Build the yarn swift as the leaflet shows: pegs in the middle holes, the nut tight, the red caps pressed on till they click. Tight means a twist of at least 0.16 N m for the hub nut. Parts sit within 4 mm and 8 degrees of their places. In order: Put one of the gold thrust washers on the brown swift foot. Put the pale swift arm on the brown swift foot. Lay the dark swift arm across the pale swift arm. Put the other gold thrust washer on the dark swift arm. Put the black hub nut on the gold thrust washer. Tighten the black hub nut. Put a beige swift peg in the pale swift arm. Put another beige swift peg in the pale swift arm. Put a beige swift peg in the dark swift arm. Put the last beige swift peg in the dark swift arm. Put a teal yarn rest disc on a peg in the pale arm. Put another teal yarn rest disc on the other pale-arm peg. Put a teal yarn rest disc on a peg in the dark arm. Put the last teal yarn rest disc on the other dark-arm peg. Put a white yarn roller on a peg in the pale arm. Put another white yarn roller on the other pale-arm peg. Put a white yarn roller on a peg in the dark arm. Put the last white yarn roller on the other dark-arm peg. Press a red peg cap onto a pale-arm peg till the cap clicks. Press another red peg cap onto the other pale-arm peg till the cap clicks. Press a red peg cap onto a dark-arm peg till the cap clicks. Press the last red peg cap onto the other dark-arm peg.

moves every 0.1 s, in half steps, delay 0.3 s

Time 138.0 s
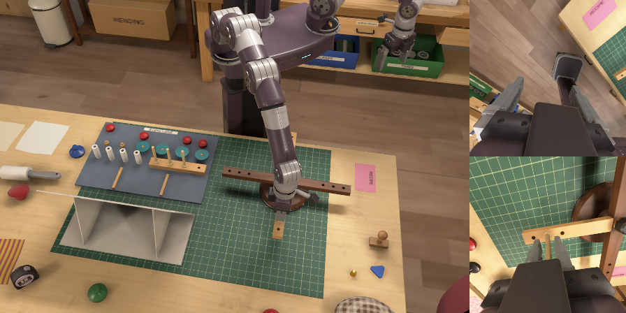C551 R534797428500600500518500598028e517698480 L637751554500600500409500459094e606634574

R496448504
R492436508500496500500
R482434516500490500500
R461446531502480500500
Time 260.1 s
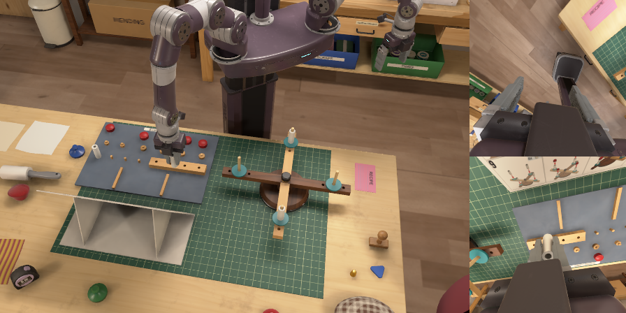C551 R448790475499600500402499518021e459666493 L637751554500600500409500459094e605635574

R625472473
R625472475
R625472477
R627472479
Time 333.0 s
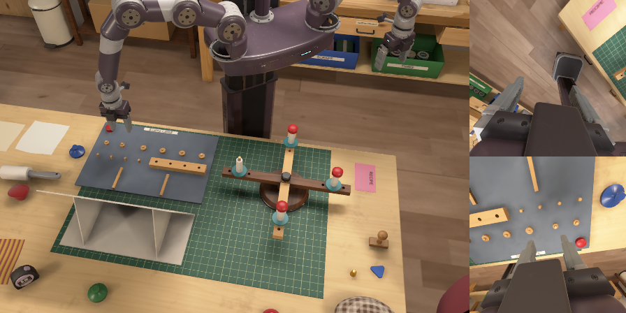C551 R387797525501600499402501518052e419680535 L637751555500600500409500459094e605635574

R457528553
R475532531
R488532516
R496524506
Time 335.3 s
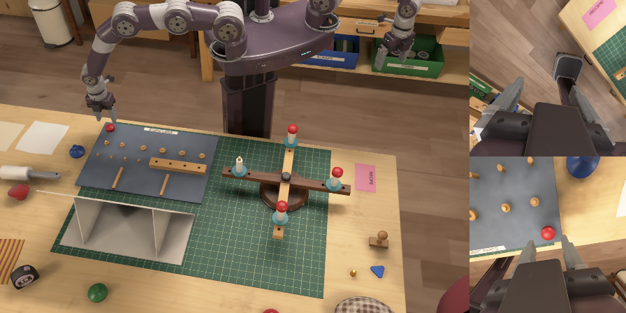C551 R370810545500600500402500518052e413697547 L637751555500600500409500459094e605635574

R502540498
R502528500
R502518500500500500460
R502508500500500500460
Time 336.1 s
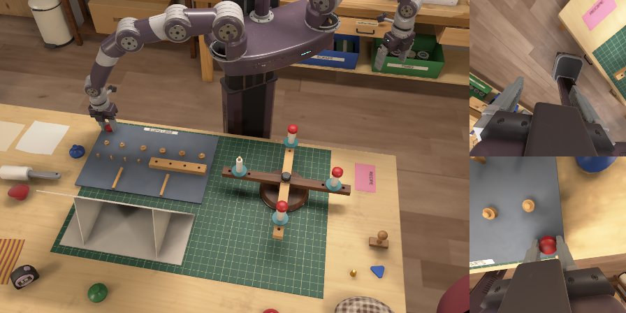C551 R370822545500600500402500518035e413712547 L637751555500600500409500459094e605635574

R502482500
R508468494
R514458484
R525452467
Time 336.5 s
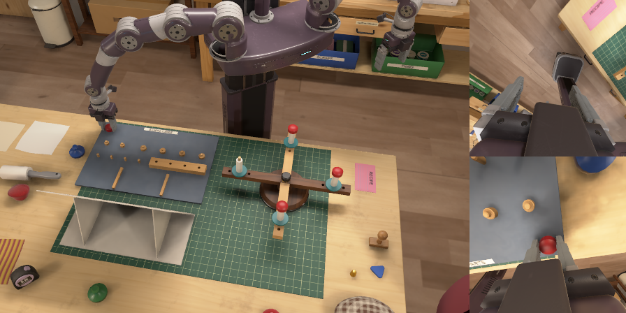C551 R369822545500600500402500518035e413711547 L637750555500600500409500459094e605635574

R541452447
R556456425
R566458412
R573460404
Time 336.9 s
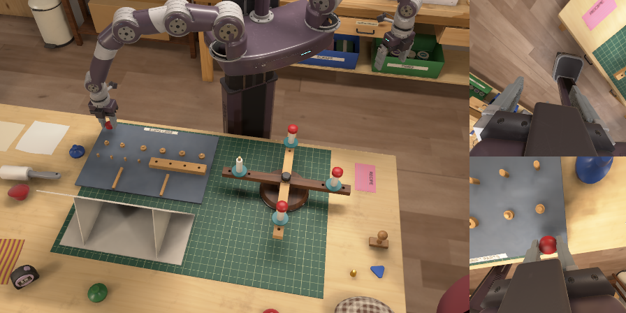C551 R373813540499600500402499518035e413701544 L637751555500600500409500459094e605635574

R577462404
R582464408
R586464410
R588462414
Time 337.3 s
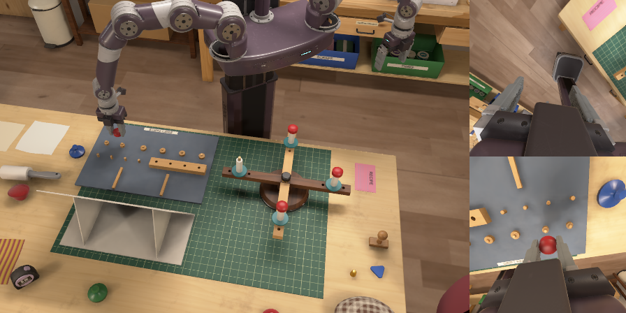C551 R387805521499600501402499518035e418687531 L637751555500600500409500459094e605635574

R592462420
R598462425
R602462431
R604462439
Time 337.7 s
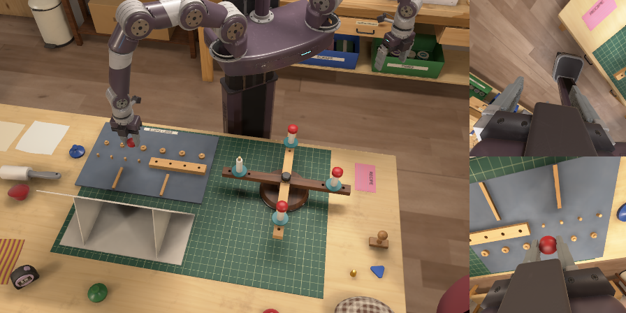C551 R405797502499600500402499518035e428677516 L637751554500600500409500459094e605635574

R610462443500502498500
R613462449
R613462455
R617462463
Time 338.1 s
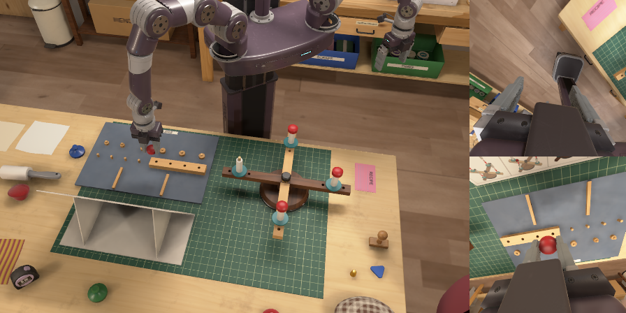C551 R427789487499600500402499518035e442667504 L637751554500600500409500459094e605635574

R619464469
R621464475
R621464479
R620464485
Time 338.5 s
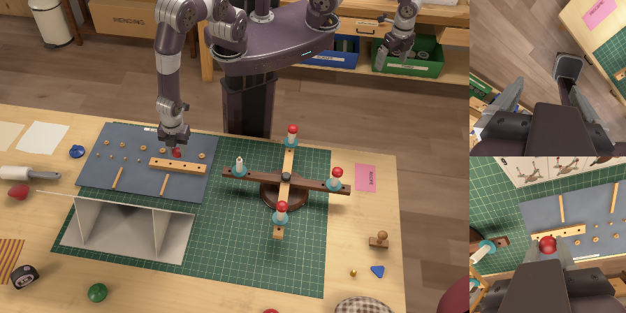C551 R451781478499600500402499519035e460659497 L637751554500600500409500459094e605635574

R620466489500500498500
R612474493
R600482495
R580492496
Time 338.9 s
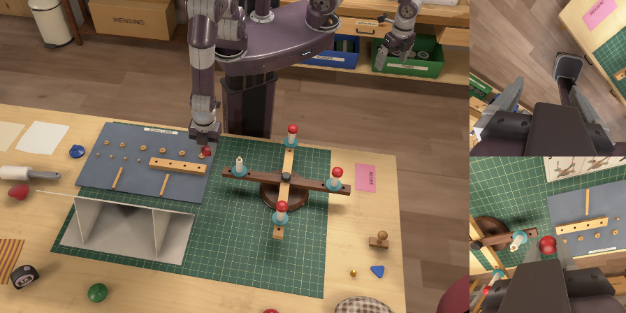C551 R477774473499600500402499519035e480652495 L637751554500600500409500459094e605635574

R562502496
R540516497
R520526499
R506524500
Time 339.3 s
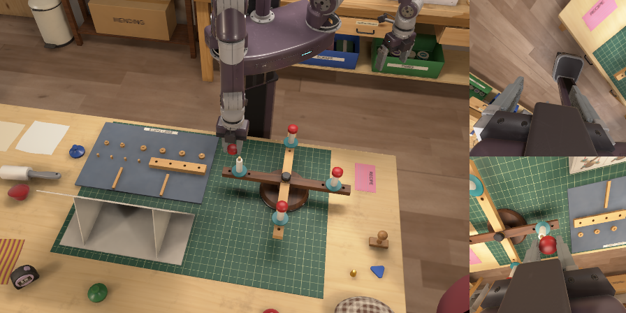C551 R497771472499600500402499519035e495649496 L638751554500600500409500459094e605635574

R500516502
hold
R500500502
hold
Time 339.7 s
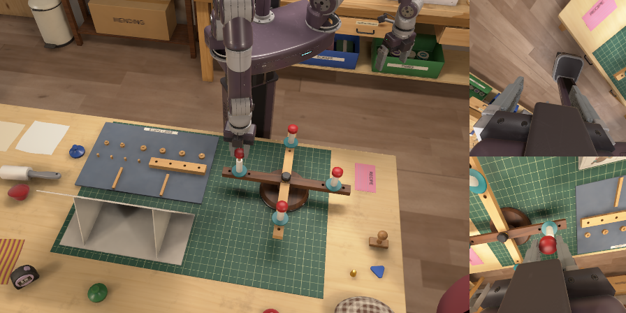C551 R501776472500600500402500519035e499652493 L637751554500600500409500459094e605635574

hold
hold
hold
hold
R496500504
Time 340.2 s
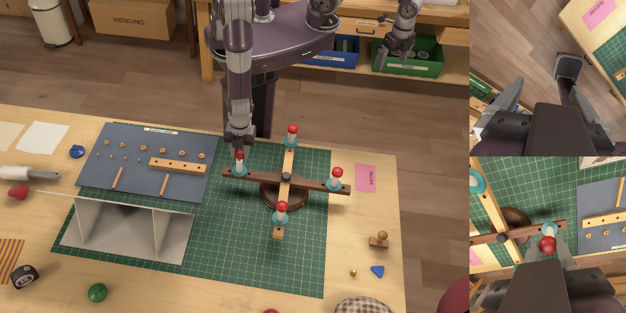C551 R502777472500600500402500519035e499653493 L637751554500600500409500459094e605635574

hold
hold
R498498502
hold
hold
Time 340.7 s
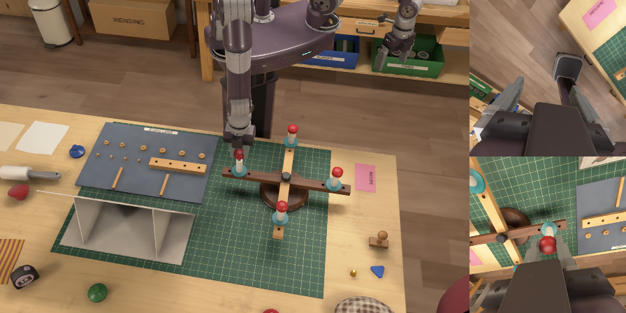C551 R501777472500600500402500519035e499653493 L637751554500600500409500459094e605635574

R500502506
R500506512
R499514520e504508488 Le498500500
R499520524
R500520518
R500516510
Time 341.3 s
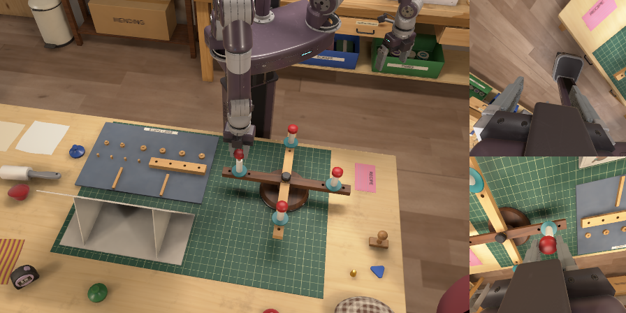C551 R501778473500600500402500519035e499654493 L637751554500600500409500459094e605635574

R498514502
R496514496
R498516498
R500514502
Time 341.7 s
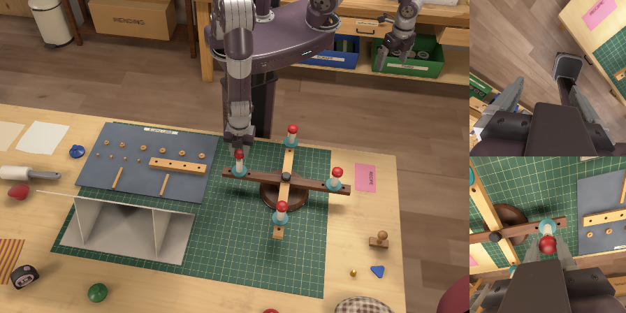C551 R501782476500600500402500519035e500657490 L637751554500600500409500459094e605635574

R500508504
hold
hold
hold
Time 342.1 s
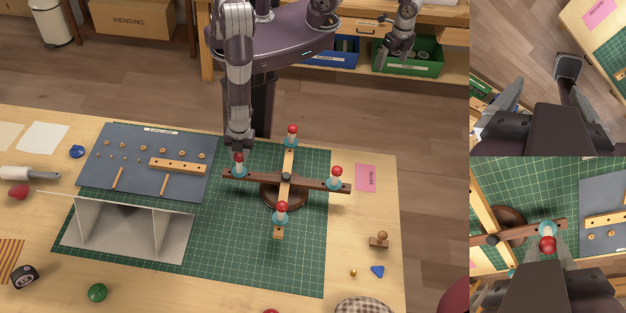C551 R501786475500600500402500519035e500660488 L637751554500600500409500459094e605635574

hold
R494504502500500498500
R492510502498500494500
R492514504496500490500
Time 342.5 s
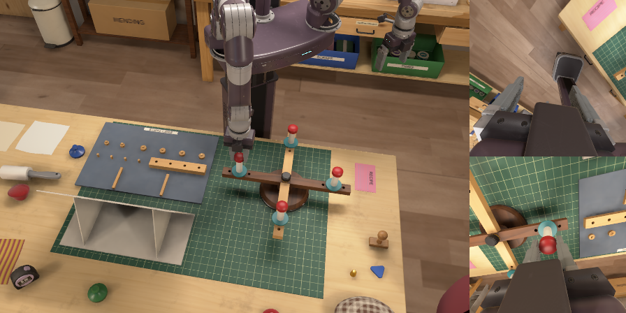C551 R501786475500600500402500519035e500660488 L637751554500600500409500459094e605635574

R492514506496500488500
R494516506498500490500
R496518504
R496516504500500498500
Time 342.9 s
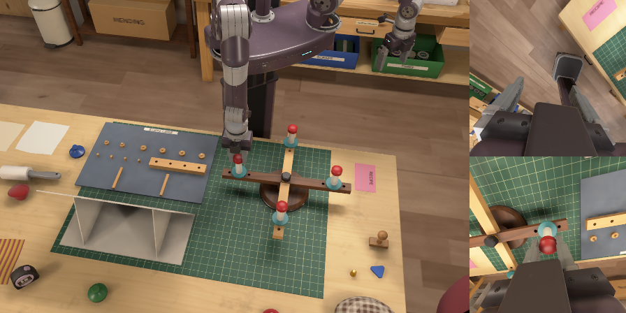C551 R500789475505600499402505519035e495664494 L637751554500600500409500459094e605635574

R498516504
hold
hold
R498512504
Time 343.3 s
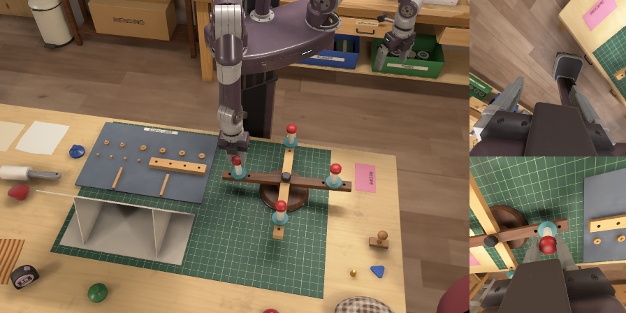C551 R499790476509600498402509519035e494667496 L637751555500600500409500459094e605635574

hold
R498506504
R498500502502500502500
R500492502502500506500
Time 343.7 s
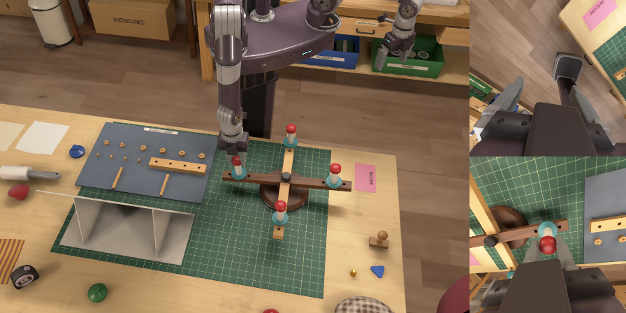C551 R499791476510599497402510519035e493667496 L637751555500600500409500459094e605635574

R504488502502500510500
R506482500504500512500
R506482500504500512500
R506484502502500508500
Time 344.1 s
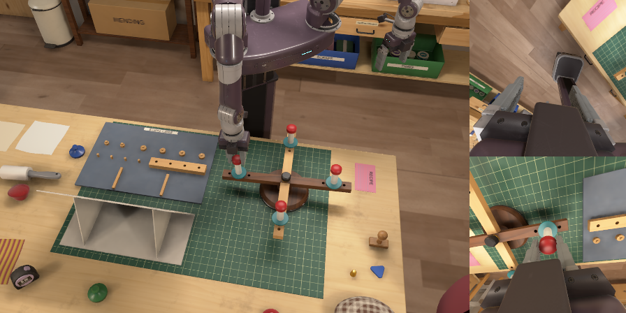C551 R500789475506600498402507519035e495664494 L637751554500600500409500459094e605635574

R504488506
R500490508500500502500
R498492506
R498496504
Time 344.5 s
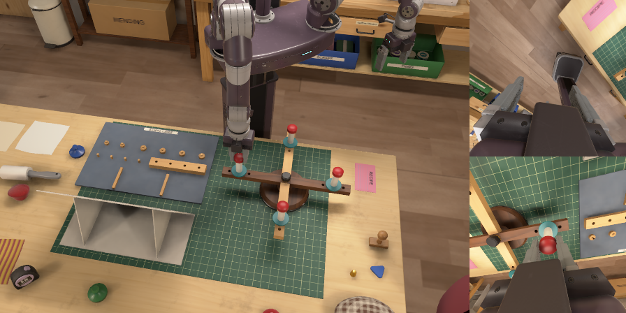C551 R501785475501600500402501519035e499660488 L638751554500600500409500459094e605635574

hold
hold
hold
R498502504
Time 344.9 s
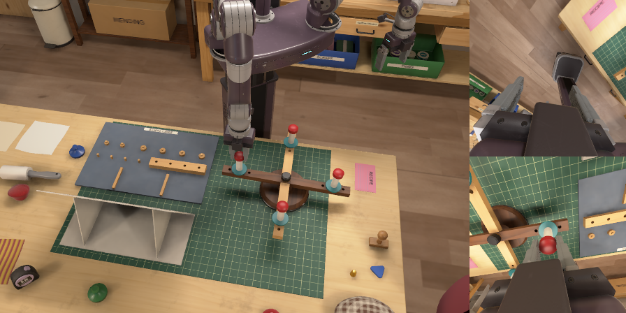C551 R501784475500600500402500519035e500659488 L637751555500600500409500459094e605635575

R498506504
R498508502
R498506502500498500518
hold
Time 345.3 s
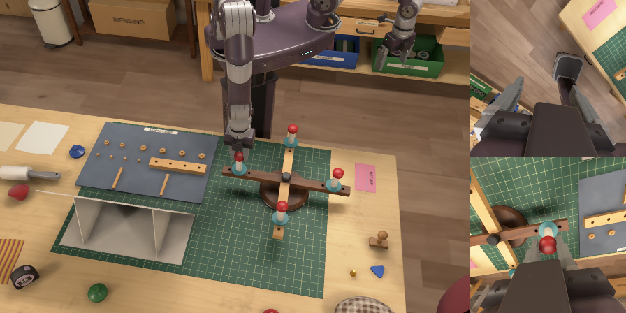C551 R501785475500600500402500519035e500659488 L637751554500600500409500459094e605635574

R498500502500500500500
hold
R500498502
R500492502
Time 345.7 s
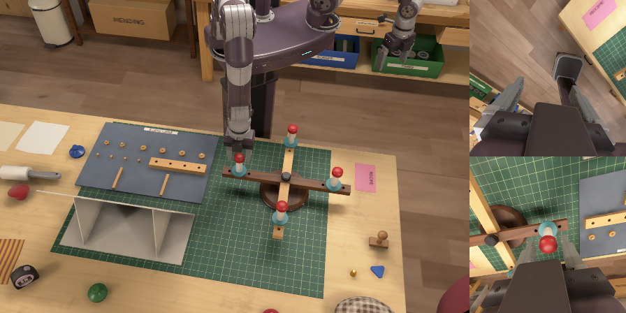C551 R501786476500600500402500518053e500660487 L637751554500600500409500459094e605635574

R500482502
R498464502
R494452504
R478446505
R462448509
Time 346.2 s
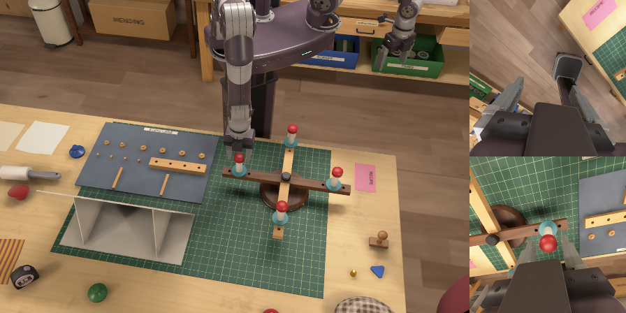C551 R501785475500600500402500519053e500659488 L637751554500600500409500459094e605635574

R452460511
R452472511
R464482507
R478490505
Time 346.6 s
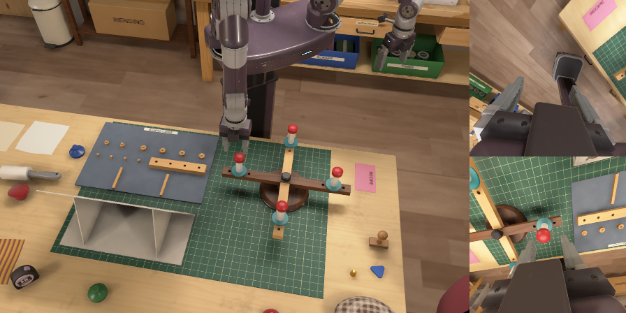C551 R497774476500600499402500519053e496649495 L637751555500600500409500459094e605635574

R490496504
hold
hold
hold
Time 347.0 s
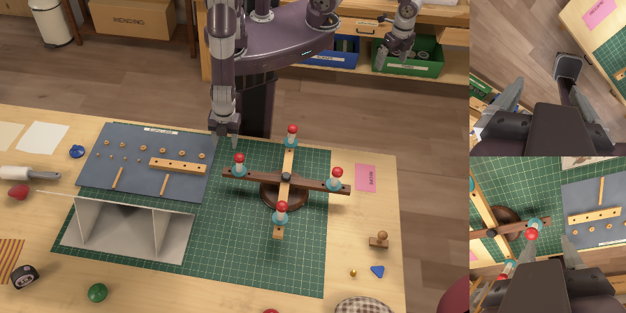C551 R489770478500600500402500519053e490646498 L637751554500600500409500459094e605635574

R498498502
hold
hold
hold
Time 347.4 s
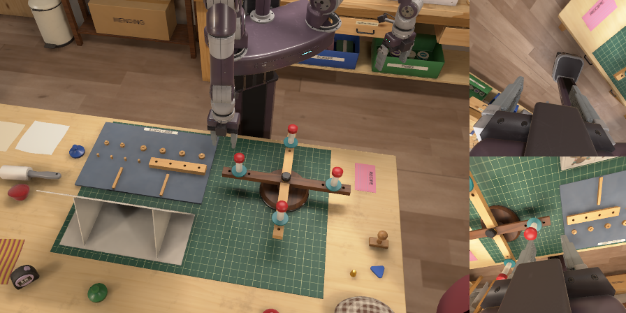C551 R489769478500600500402500519053e490646498 L637751554500600500409500459094e605635574

hold
hold
hold
hold
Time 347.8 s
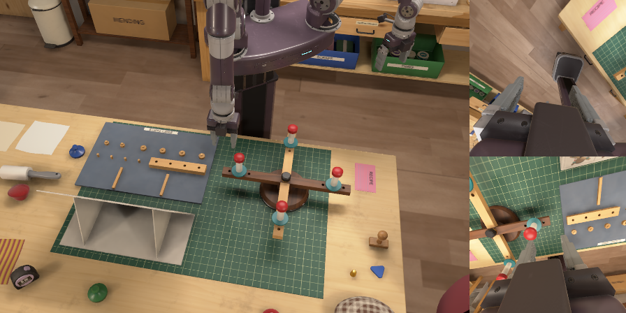C551 R489769478500600500402500519053e490646499 L637751554500600500409500459094e605635574

hold
hold
hold
hold
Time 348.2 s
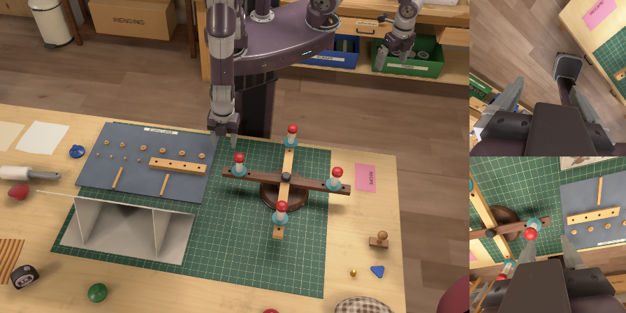C551 R489769478500600500402500519053e490646499 L637751554500600500409500459094e605635574

done
